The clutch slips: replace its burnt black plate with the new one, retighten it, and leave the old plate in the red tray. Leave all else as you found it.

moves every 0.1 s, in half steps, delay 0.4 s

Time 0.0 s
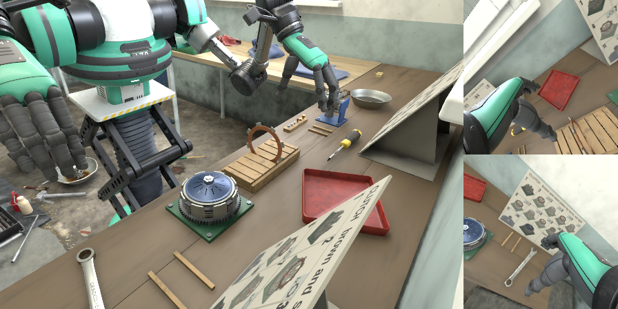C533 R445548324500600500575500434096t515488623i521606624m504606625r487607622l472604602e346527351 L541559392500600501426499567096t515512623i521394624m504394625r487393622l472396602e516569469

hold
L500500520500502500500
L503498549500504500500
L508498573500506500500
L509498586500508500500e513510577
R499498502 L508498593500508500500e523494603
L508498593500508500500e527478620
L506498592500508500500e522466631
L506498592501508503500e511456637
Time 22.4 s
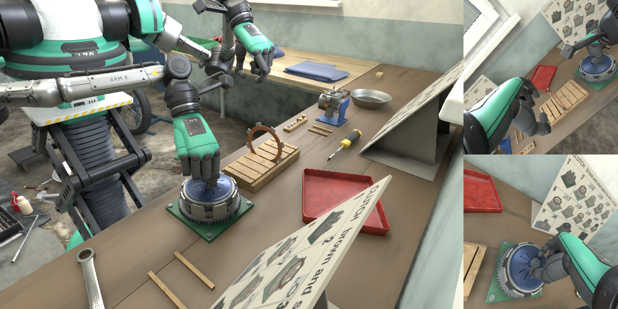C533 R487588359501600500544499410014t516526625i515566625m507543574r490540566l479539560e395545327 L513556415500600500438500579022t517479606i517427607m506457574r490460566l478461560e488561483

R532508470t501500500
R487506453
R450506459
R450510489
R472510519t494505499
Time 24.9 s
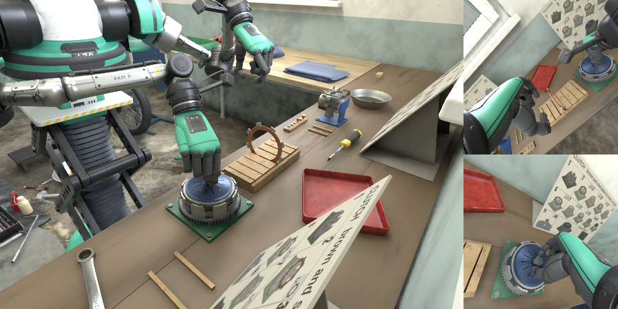C533 R490588361500600500545500410014t515526624i515568625m507543574r490540566l479539560e399545330 L513556415500600500438500579022t517479606i517427607m506456574r490460566l478461560e488562483

R558508501t501510497i502486496m500500497r500500497l501500497
R536510472t500497501i501497500m500500501r500500501l501500501
R491506455
R450506459i499508502r500500502l500500502
R448508489t497497500r500500501
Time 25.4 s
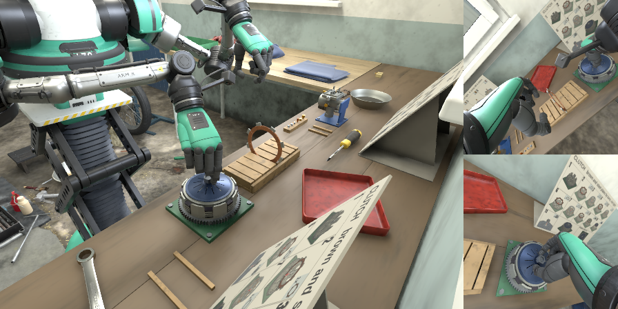C533 R492588364501600500544500410008t515532623i515566625m507544573r490540565l478539559e400544331 L513556415500600500438500579022t517479606i517427607m506457574r490460566l478461560e488561483

R471510516t492502499
R520510535t498501499e592484579
R556508531e612476600
R558506501e598476592
R534508471i501495500e569478567
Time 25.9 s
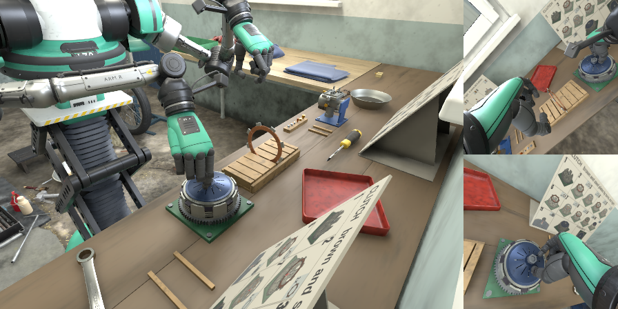C533 R486588360501600500545499410013t516527624i515566625m507544575r490540566l479539559e395545327 L513556415500600500438500579022t517479606i517427607m506456574r490460566l478461560e488561483

R487508453i500499500
R450508459t501500501
R450508489
R474508519t496505500
R521508537
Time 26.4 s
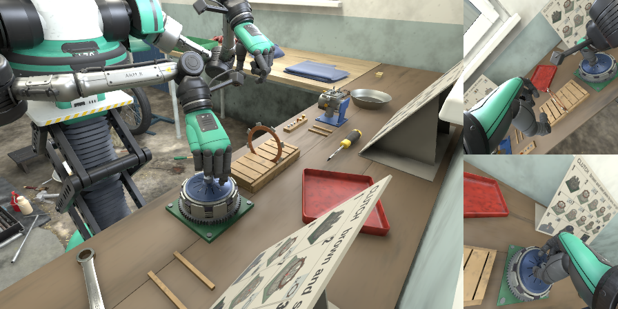C533 R493588360500600500545500411014t517526624i515566626m507544575r490540566l479539559e400544331 L514557415500600500438500579022t517479606i517427607m506456574r490460566l478461560e488562483

R556508531t500501500
R558508501
R533508468i501495499e570474565
R487506453e537478531
R451508457i500499500e517488512
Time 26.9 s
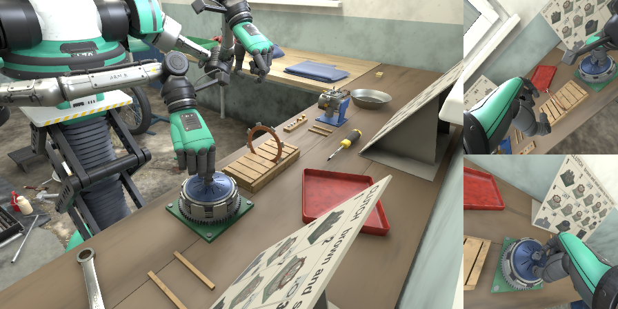C533 R491588364501600500544499410014t515528625i514571626m507544575r490540566l479539559e400545331 L513556415500600500438500579022t517479606i517427607m506457574r490460566l478461560e488562482

R450510489
R472510519t494504498
R521508537t498502499
R556508531
R558506501
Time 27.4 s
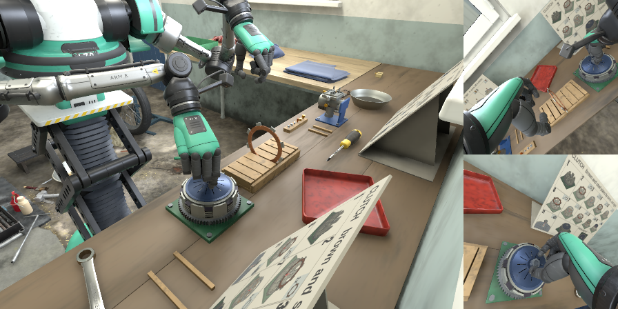C533 R488588358500600500544499410016t518524625i515566625m507544575r490540566l479539559e397544328 L513556415500600500438500579022t517479606i517427607m506457574r490460566l478461560e488562483

R533508468
R487506453e537480531
R450506459e517484512
R450508489t498500500
R474510519
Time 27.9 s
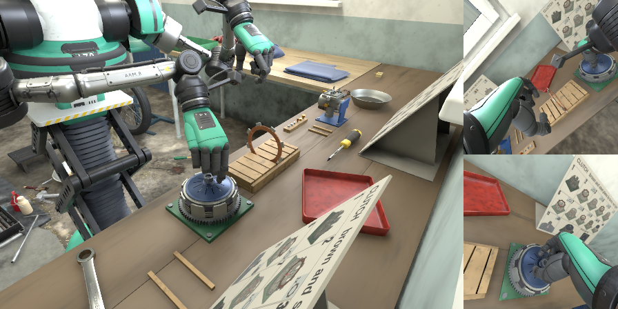C533 R494588363500600500544500410012t515528624i515567625m507544575r490540566l479539559e402545333 L514557415500600500438500579022t517479606i517427607m506457574r490460566l478461560e488562482

R521510537
R557510529
R558508501
R531508468
R486506452
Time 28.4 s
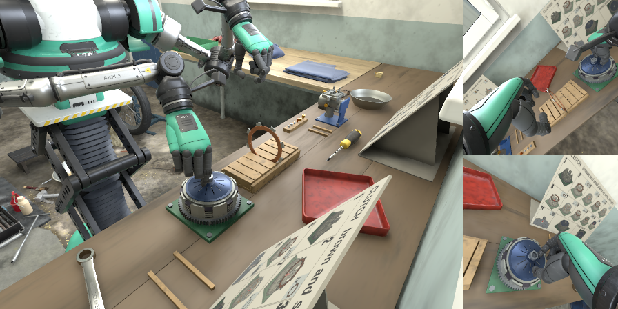C533 R487588363500600499544499410014t515527624i514568626m507544575r490540566l479539559e398545329 L513556415500600500438500579022t517479606i517427607m506457574r490460566l478461560e488562482

R452506460e517484512
R452508490
R476508520t499504499
R521510537
R556508531t500501500
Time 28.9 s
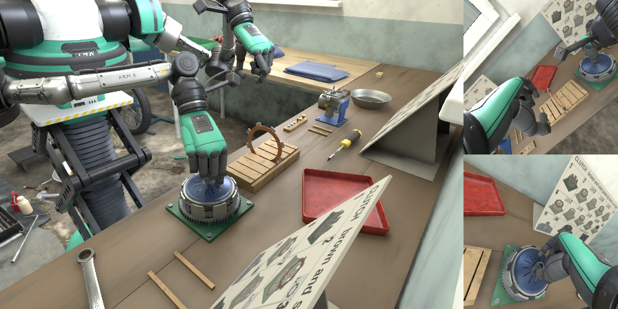C533 R489587359500600500545500411016t516524625i515566625m507544575r490540566l479539559e397544328 L513556415500600500438500579022t517479606i517427607m506457574r490460566l478461560e488562483

R556508500
R531508468
R486506452
R453506458t500498500i500502500e517486512
R462508482e533484525
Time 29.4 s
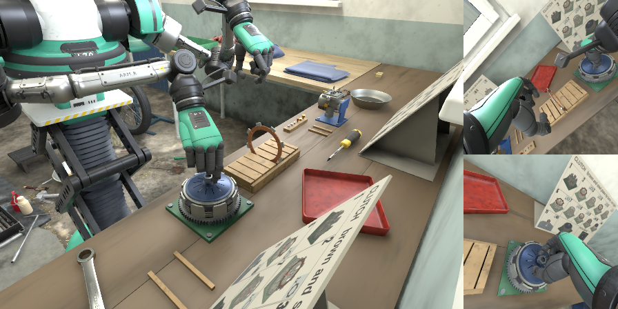C533 R493588365500600500545500410013t515528624i515567626m507544575r490540566l479539559e401545331 L513556415500600500438500579022t517479606i517427607m506457574r490460566l478461560e488562482

R491510505
R514510517
R525508513
R518508503
hold
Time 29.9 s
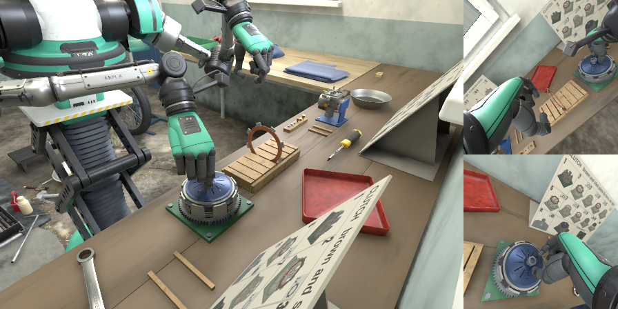C533 R487587358501600500545499410015t515525624i515568625m507544575r490540566l479539559e396544327 L513556415500600500438500579022t517479606i517427607m506457574r490460566l478461560e488562483

hold
hold
R504508495
hold
R504506495
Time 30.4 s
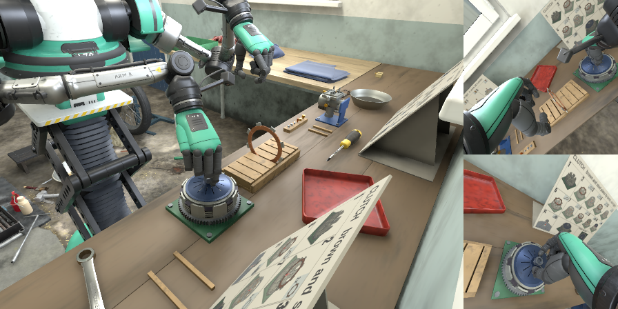C533 R490587362500600500545500410015t515526624i515568625m507544575r490540566l479539559e399544330 L513556415500600500438500579022t517479606i517427607m506456574r490460566l478461560e488562483

hold
R505506493
hold
hold
hold
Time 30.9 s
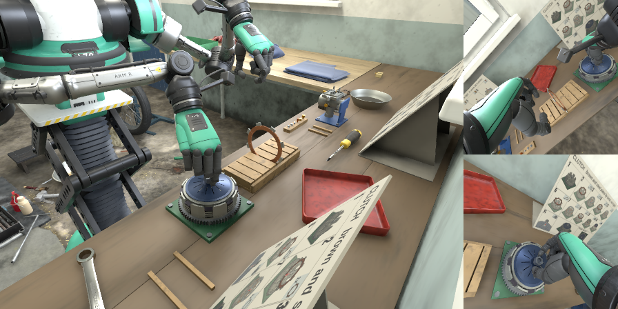C533 R490587362500600500545500410015t515526624i515568625m507544575r490540566l479539559e399544330 L513556415500600500438500579022t517479606i517427607m506457574r490460566l478461560e488562483

R502508494502508501500t500501500i500499500
R502508494502516501500
R502508496502522501500
R503510497502524501500
R504510495502522501500
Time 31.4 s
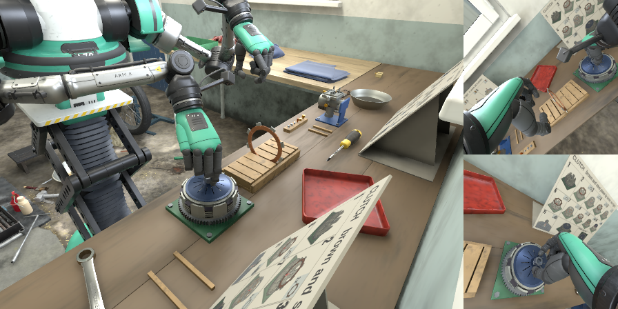C533 R490587361501600500542500409015t515526624i515568625m507544575r490540566l479539559e399544330 L513556415500600500438500579022t517479606i517427607m506457574r490460566l478461560e488562483

R502508494501516503500t500503500i500497500
R502508494501510503500t500505500i500495500
Ri500495500
Rt500504500i500495500
R502508494500498500500t500504500i500499500
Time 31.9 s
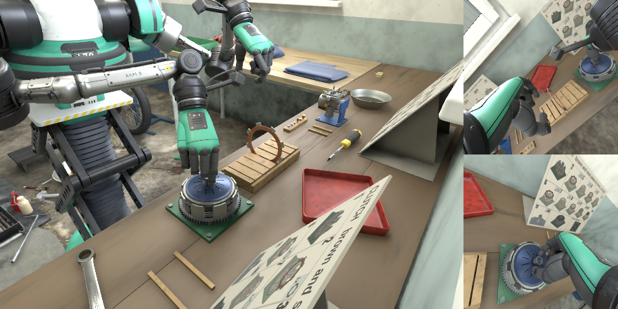C533 R490587362500600500524500403013t515527624i515567625m507544575r490540566l479539559e403545334 L513556415500600500438500579022t517479606i517427607m506457574r490460566l478461560e488562483

R502508494500496500500t500502500
R504508495502496501500t501508498i502490497m500500499r500500499l500500499
R505510493502496501500t501516494i503480493m500500497r500500497l500500498
R503510493502496501500t502523491i504474490l501500497
R502508494502488501500i504476490m500500497r500500497
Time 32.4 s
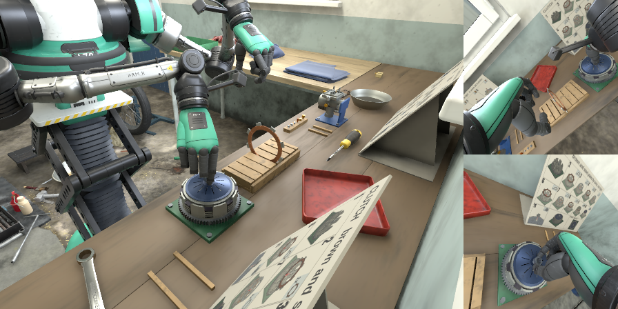C533 R490587362500600500524499403007t515532625i515563626m507544575r490540566l479539559e403545334 L513556415500600500438500579022t517479606i517427607m506456574r490460566l478461560e488562483

R504506495502480501500t503523491i502476490m500500497r500500497l501501497
R506506496502480501500t508522492m500500497r500500497
R506504496502486501500t512521492i494478490m500500497r500500497l500500498
R504504495502492501500t514521492i494478489m500500497r500500497l500500498
R504504495t515522492m500500497l500501498
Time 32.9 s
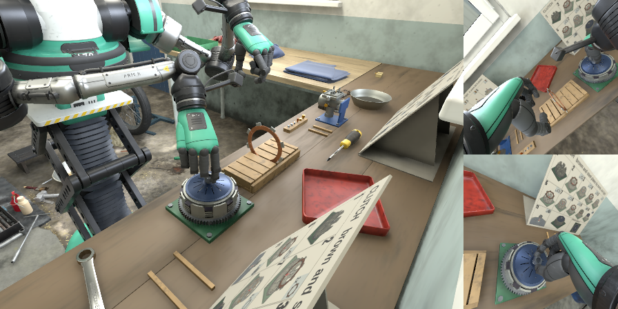C533 R490587361500600500531500405001t510535623i526558625m507544571r490540563l479539557e402545333 L513556415500600500438500579022t517479606i517427607m506456574r490460566l478461560e488562482

R502504494502504501500t513523491i501477490m500500497r500501497l500501498e564478558
R504502495502508501500
R505500498t504524490i503478491m500500497l500501498
R504498495t498523491i504479491m500501498r500501499
R503496493t495522492m500501498l500501499
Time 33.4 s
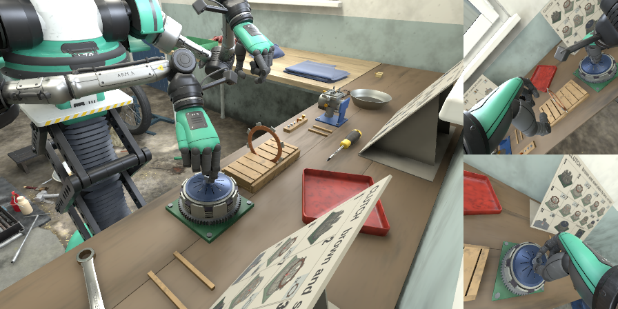C533 R490586361500600500539500408005t518532624i516560625m507544566r490540558l479540553e400544331 L513556415500600500438500579022t517479606i517427607m506457574r490460566l478461560e488562482

R503496493
Rt495522492i504477491r499502499
R504506495
hold
hold
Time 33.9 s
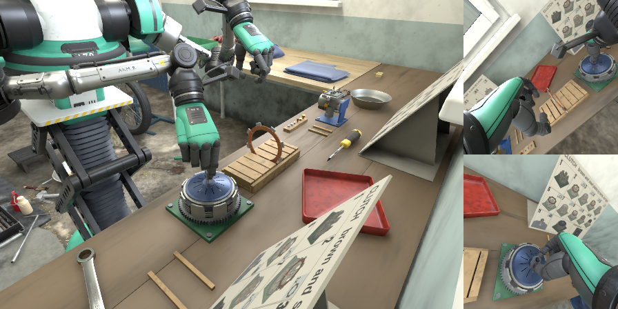C533 R490584361500600500536500407004t522534624i515561625m507545563r490541556l478542551e401543331 L513556415500600500438500579022t517479606i517427607m506457574r490460566l478461560e488562483

R499500487502488501500
R492494477502476501500 L461528438511518500500
R484498456502460501500 L451542420505508504500
R477508438502446501500 L442558401498494510500
R470520418504432500500t499522491i505476489e466480472 L434574385490484513500e455538555
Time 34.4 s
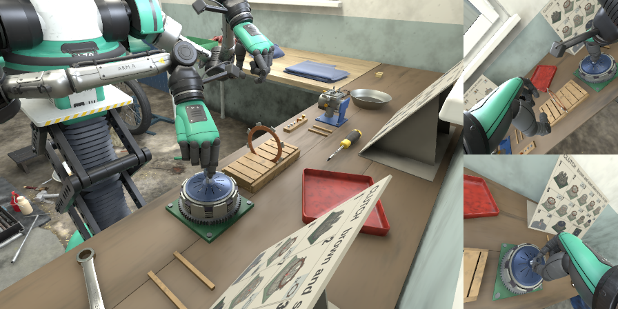C533 R490583361500600500540500408005t519533624i515561626m507545563r490543556l478542551e400543330 L513556415500600500438500579022t517479606i517427607m506457574r490460566l478461560e488562482

R467528410504424500500e454480471 L429584381486478513500e448544556
R472546423504428502500e468490484 L429586382483474514500e442548554
R482568445504436502500e494502499 L433584388482472516500
R494590469504450502500t500524491i504478491e519514511 L443584399483474514500
R503600488503464503500e540520517 L453582412484476513500
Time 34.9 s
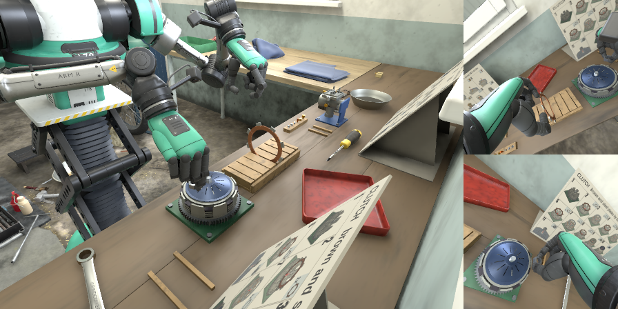C533 R483583347501600499576499435005t518533624i515561625m507545563r490543556l478542551e383542319 L508565404494599488424503565022t517479606i517427607m506456574r490460566l478461560e485567479

R507586499503478503500e551516518 L464578428489484511500
R508560501504486502500 L475572441495492507500
R506542501 L486566452498498506500
R504534502t503515494i503486494 L491558459500500504500
R503526499t503515494 L498542475500498504500
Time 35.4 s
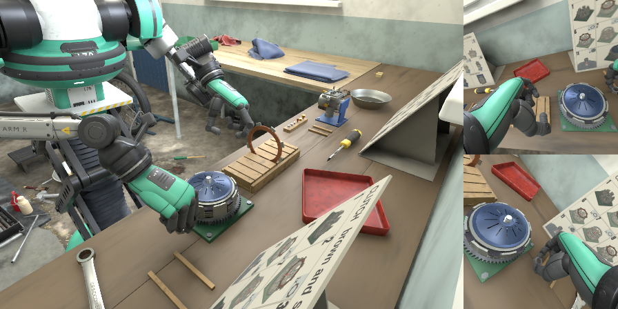C533 R478603337500600499597499477005t515532624i516560625m507545563r490543556l478542551e368546315 L498584383490594467406503534022t517479606i517427607m506456574r490460566l478461560e472583468

R503504493499498502500t501497503i499505504m499499512r501497510l501497509 L503514499499500506500
Rt501499502
Rt501500502i500502502
Rt500503501i500497500
Rt501504499i501494498m501500500
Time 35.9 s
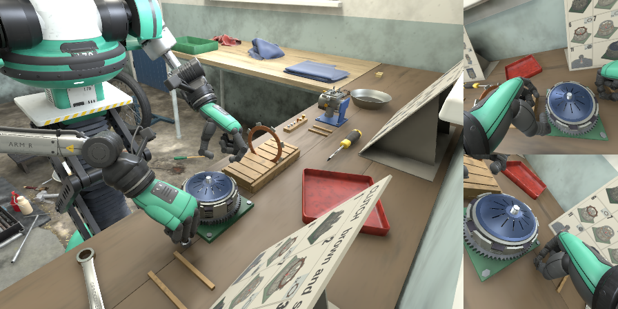C533 R479605337502600499598498480000t514541622i517551623m507544565r490542557l478541552e368548316 L496590378490593465406503533022t517479606i517427607m506456574r490460566l478461560e469585466

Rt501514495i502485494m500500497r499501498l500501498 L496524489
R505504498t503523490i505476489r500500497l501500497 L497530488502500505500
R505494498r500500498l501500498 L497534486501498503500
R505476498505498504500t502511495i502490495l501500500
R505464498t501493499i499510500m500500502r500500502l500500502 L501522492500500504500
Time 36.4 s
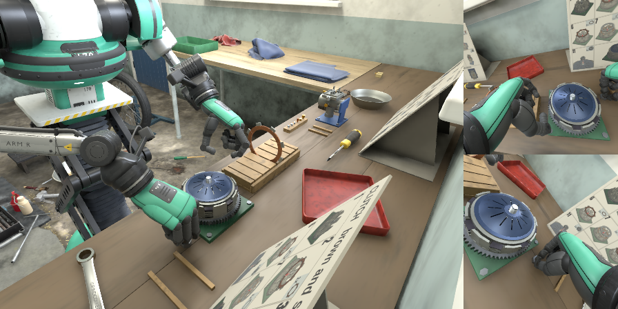C533 R479605336502600498598497480000t515541624i517551625m506544574r490540565l479539559e368548316 L496589378491593465406503533022t517479606i517427607m506456574r490460566l478461560e469585466

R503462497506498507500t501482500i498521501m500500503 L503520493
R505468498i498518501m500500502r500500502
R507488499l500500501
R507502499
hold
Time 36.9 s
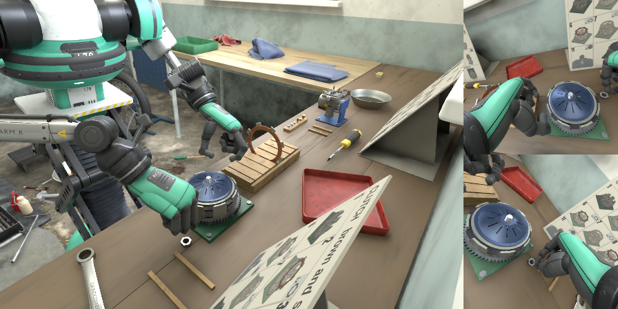C533 R479596336501600500598499480000t515536623i516558625m506544573r490540565l479539559e367544315 L496591377492593465406504533022t517479606i517427607m506456574r490460566l478461560e468585466

hold
hold
hold
R504508500 L503520493
L504520495
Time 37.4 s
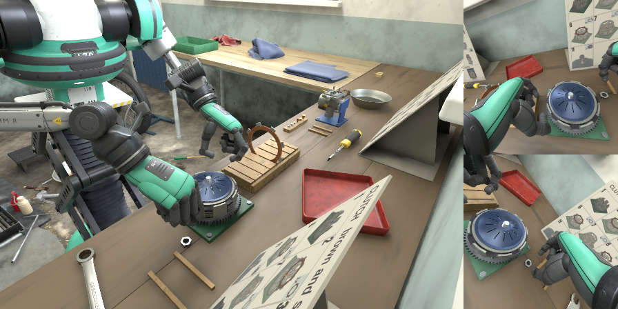C533 R479593336501600500598499480018t515524624i515570626m506544574r490540566l479539560e367544314 L496591377492593465406504533022t517479606i517427607m506456574r490460566l478461560e468585466

hold
hold
hold
Rt500498501i500503501
Rt499490502i499513502
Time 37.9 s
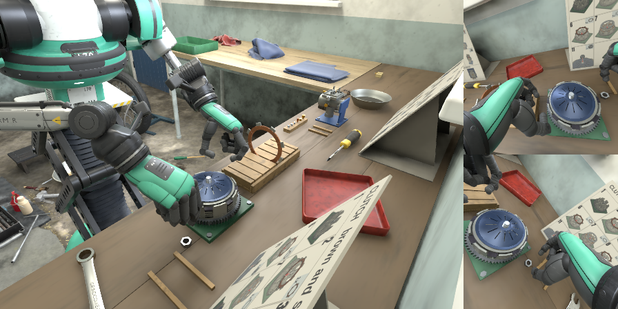C533 R478593336501600500598499480018t515523624i515570626m506544574r490540566l479539560e367544314 L496591378492593465406504533022t517479606i517427607m506456574r490460566l478461560e468585466

Rt500477502i500524501
Rt500472499i500527498
Rt501474497i501523496
Rt500485497
hold
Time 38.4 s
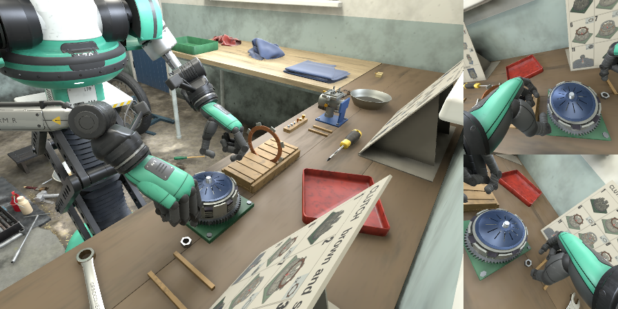C533 R478593336501600500598499480035t515513626i514583628m506544574r490540566l479539560e367544314 L496591378492593465406504533022t517479606i517427607m506456574r490460566l478461560e468585466

hold
hold
R510506502511502500500t500506501i500498500
R514500504520504498500t500512501i500493501
R518498508528504495500t500514500i500488501
